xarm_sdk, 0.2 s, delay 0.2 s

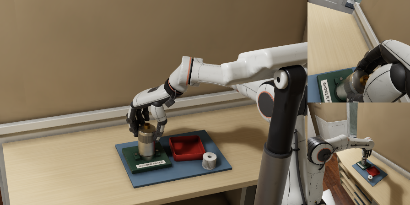R 622 262 124, 0 -1 -100, 62 79 -1, 48, tips 22 32 177, 30 102 178, 5 101 178, -17 95 173, -39 98 155. Base. Camera -756 547 1095, 84 -19 -52, -20 -98 3
arm.set_servo_cartesian([622.0, 261.7, 123.9, -179.7, 0.4, 141.9])
arm.set_gripper_position(302)
arm.move_thumb(21.9, 31.9, 176.6)
arm.move_index(29.9, 102.1, 178.0)
arm.move_middle(5.3, 101.2, 177.9)
arm.move_ring(-17.4, 94.9, 172.9)
arm.move_little(-39.3, 98.1, 155.4)
base.move(0.0, 0.0, 0.0)

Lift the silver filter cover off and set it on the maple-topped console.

arm.set_servo_cartesian([621.9, 261.2, 125.0, -179.7, -0.7, 174.3])
arm.set_gripper_position(209)
arm.move_thumb(24.9, 67.8, 165.6)
arm.move_index(28.9, 81.7, 173.1)
arm.move_middle(6.2, 89.7, 174.2)
arm.move_ring(-17.5, 94.8, 172.9)
arm.move_little(-39.2, 98.6, 155.4)
base.move(0.0, -0.1, 0.0)
